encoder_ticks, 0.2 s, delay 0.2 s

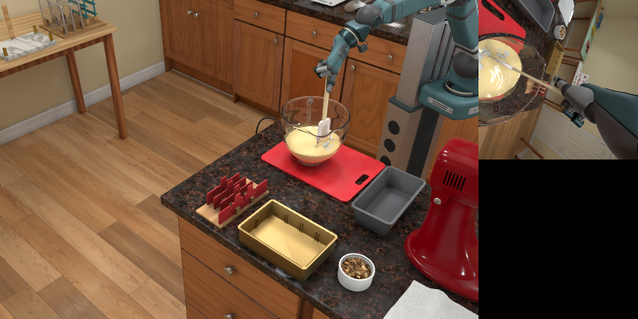R joints 95 25 75 26 -77, -33 -704 1232, -64 -51 -58, 72 -66 -22, 0, tips 66 95 79, 23 45 58, 5 45 54. Torso joints 642. Base. Camera 968 -1634 1915, -66 45 -60, 55 83 1
3131,2337,2897,2348,1169,0,66,95,79,23,45,58,5,45,54,642,0,0,2048

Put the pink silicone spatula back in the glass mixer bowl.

3156,2414,2837,2287,1083,0,65,95,80,23,48,55,5,48,51,642,0,0,2048
